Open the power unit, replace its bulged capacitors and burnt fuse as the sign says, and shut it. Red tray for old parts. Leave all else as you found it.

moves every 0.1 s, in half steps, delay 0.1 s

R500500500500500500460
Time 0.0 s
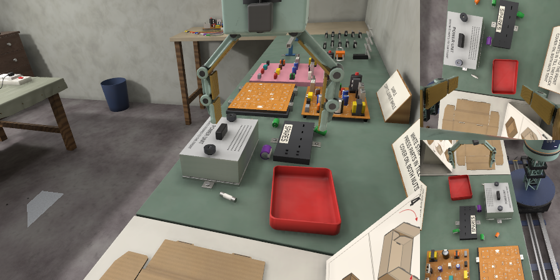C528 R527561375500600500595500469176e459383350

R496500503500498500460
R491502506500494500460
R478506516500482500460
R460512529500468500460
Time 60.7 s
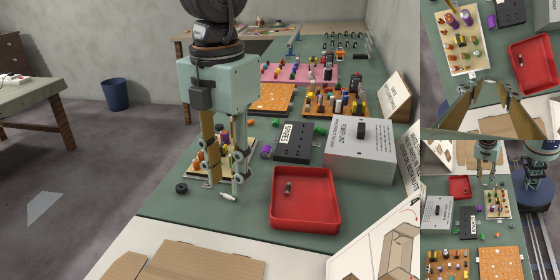C528 R507590377500600500577500436047e467395360

hold
R500502500500500500497
R500504500
R500510500
R502518498
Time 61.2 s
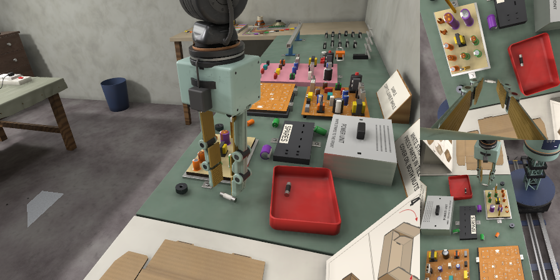C528 R507590377500600500577500436044e468395360

R502524498500498502500
R500524500
R500516500
R500510500500500498500
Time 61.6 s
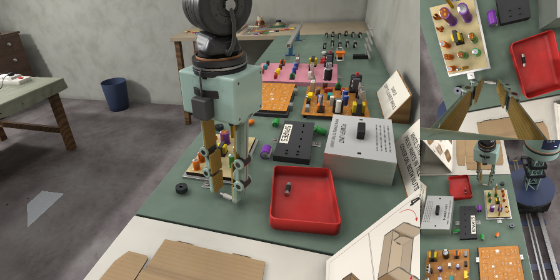C528 R508594376499600500577501437044e470399360

hold
hold
R500500500
R500500500500500500482
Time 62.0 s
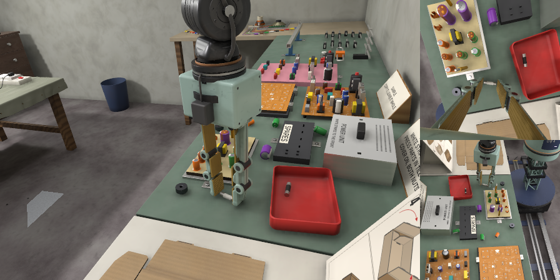C528 R508596376500600500577500437044e471400361

hold
hold
hold
hold
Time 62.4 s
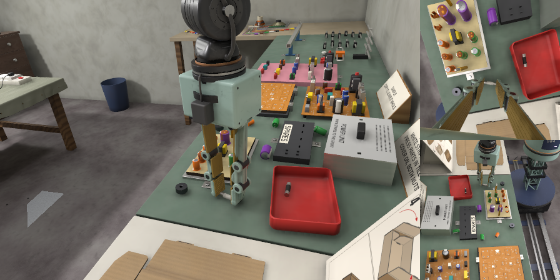C528 R508596376500600500577500437037e471400361

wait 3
R500496500
R500488500
R500468500
R500446502
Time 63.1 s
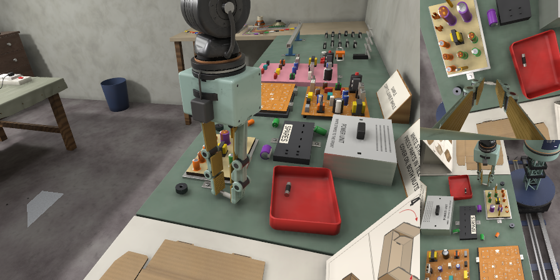C528 R508594376500600500577500437037e470399361

R499422504500502502500
R497414509498506502500
R496424525498516502500
R496446547498530500500
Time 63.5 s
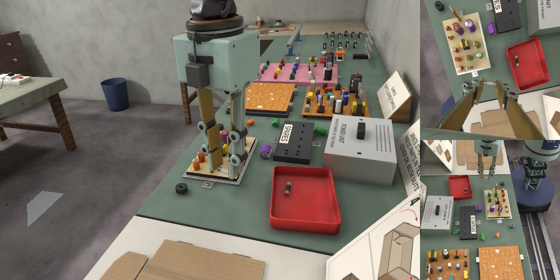C528 R507578378500600500575500434037e462388358

R493474570498544500500
R488492585500552502500
R487500591502556502500
R487500593502558500500
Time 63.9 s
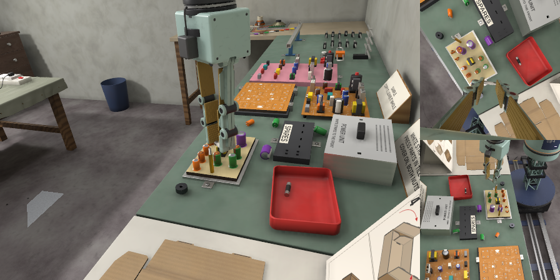C528 R505573393500600499550499413037e455385365

R485500594502558500500
R487502593504558499500
R487500595504558499500
R487502593504558499500
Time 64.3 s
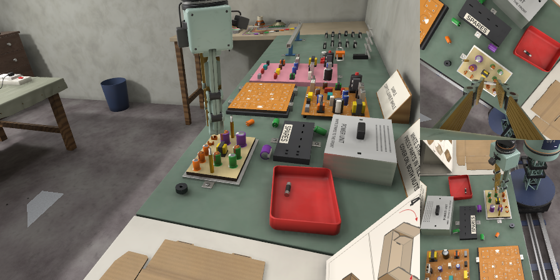C528 R503573412500600498509499400037e451388376

R488510585502554500500
R488522573502546500500
R492540552504532499500
R495556531504520499500
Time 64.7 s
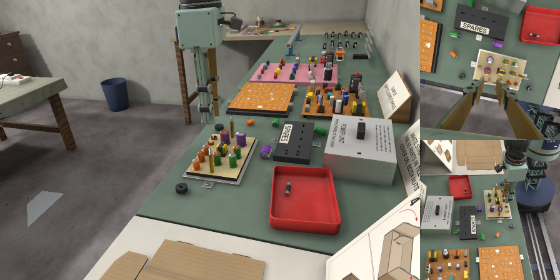C528 R500575429500600498473498404037e448393388

R498556512
R498544502504502499500
R502526498
R500516498
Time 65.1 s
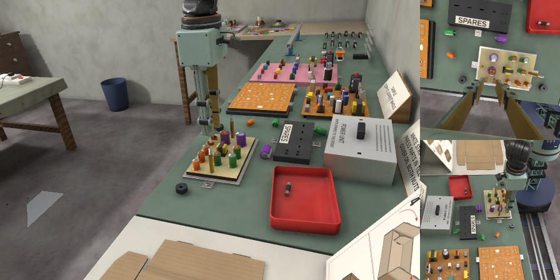C528 R500586432500600500467500406037e452400393

R500506500
R500502500
hold
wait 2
R500502500
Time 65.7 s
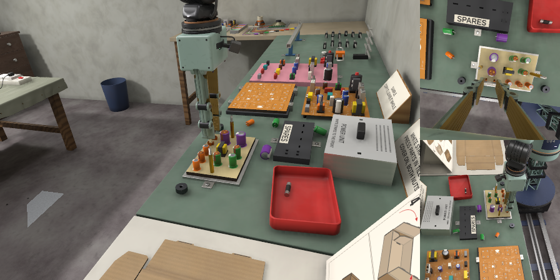C528 R500587432500600500467500406037e453401393

R500506500
R500508500
R500510500
R500512500
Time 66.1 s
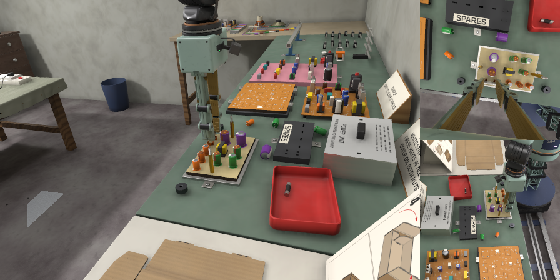C528 R500588432500600500467500406037e453402394

R500514500
R500514500
R500518500
R500522500
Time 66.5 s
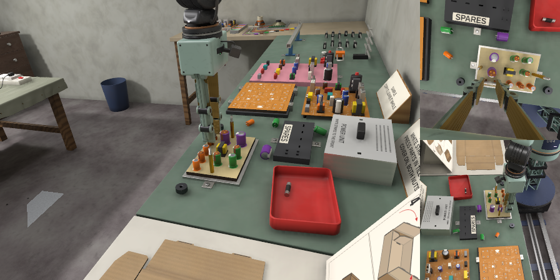C528 R500590432500600500467500406037e454403394

R500522500
R500518500
R500518500
hold
hold
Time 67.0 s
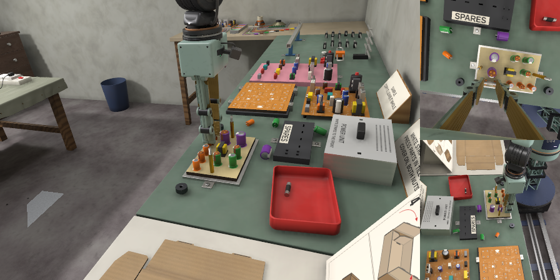C528 R500591432500600500467500406037e454404395

hold
R500514500
R500510500
R500504500
R500500500
R500498500
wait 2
R500498500500500500510
R500498500500500500507
hold
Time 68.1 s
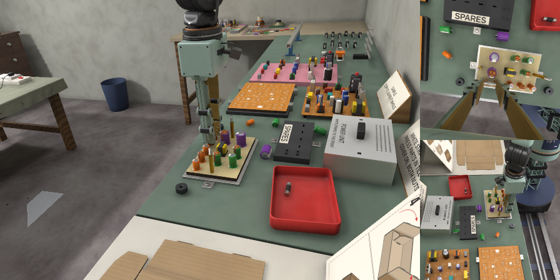C528 R500591432500600500467500406040e454404394

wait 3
R500496500
R500490500
R500474500500504500500
R502460498500508500500
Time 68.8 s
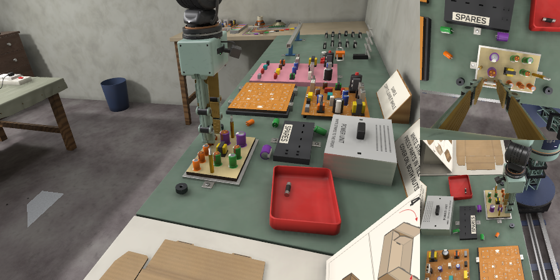C528 R500590432500600500467500406044e454403394

R507454491500520500500
R513462482500534500479
R518478475500548500500
R519490470498560502500
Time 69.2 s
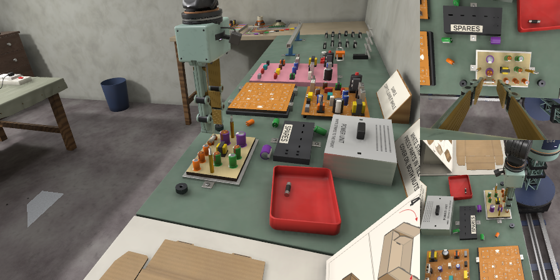C528 R501581430500600500454501411044e451397390

R523498468498566502500
R525502467500568500500
R523500468500568498500
R523500466500568498500
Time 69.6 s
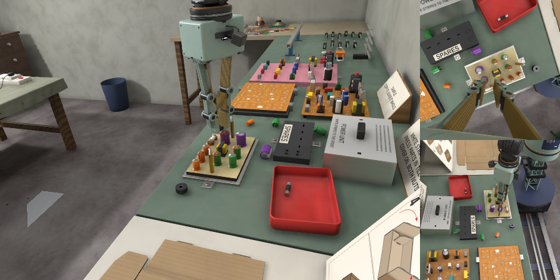C528 R506580424500600500419500441023e454397385

R523500466498568500500
R523500466498568500500
R523502468500566500500
R521502470500564498500
